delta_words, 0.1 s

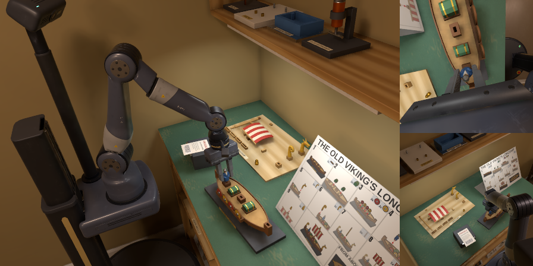R 2 784 879, 8 98 -15, -88 0 -47, 28. Base. Camera 891, -7 56 83, 99 12 0

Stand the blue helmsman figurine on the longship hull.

R down 3 close 9 B500500500
